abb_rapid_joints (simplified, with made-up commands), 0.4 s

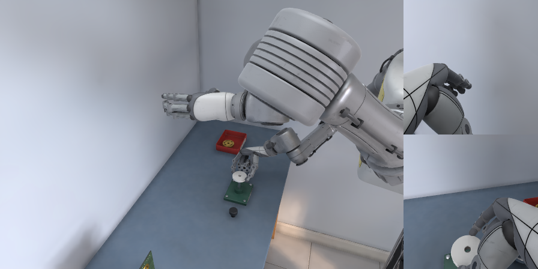R joints 24 36 -71 113 -11 -60 119, 520 -18 106, 14 58 -80, 96 -27 -3, 36, tips 13 14 134, 16 83 135, 7 49 67, -11 47 60. L joints -41 136 55 143 -150 77 16, 550 254 570, 85 -47 -25, -49 -87 -4, 104, tips 9 10 133, 25 -112 135, 7 -113 135, -11 -113 131. Torso joints 893. Base. Camera 118 831 936, 47 -68 -56, -84 -55 -3
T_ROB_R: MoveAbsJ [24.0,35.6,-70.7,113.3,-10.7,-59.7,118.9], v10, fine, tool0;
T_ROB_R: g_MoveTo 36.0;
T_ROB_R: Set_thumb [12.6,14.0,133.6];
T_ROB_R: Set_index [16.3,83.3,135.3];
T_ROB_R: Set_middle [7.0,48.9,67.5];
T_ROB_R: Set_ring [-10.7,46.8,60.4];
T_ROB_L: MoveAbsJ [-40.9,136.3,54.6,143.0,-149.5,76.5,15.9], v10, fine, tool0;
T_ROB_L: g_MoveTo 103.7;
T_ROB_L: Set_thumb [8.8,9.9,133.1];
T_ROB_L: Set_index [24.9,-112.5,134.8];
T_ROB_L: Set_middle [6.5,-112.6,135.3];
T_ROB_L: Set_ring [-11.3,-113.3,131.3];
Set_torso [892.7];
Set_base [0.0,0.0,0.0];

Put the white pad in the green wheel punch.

T_ROB_R: MoveAbsJ [23.1,35.1,-70.6,111.5,-11.7,-58.0,119.1], v30, fine, tool0;
T_ROB_R: g_MoveTo 20.5;
T_ROB_R: Set_thumb [13.0,22.5,133.2];
T_ROB_R: Set_index [16.9,75.0,134.4];
T_ROB_R: Set_middle [7.1,48.5,67.7];
T_ROB_R: Set_ring [-10.7,46.1,60.7];
Set_base [0.0,0.1,0.0];
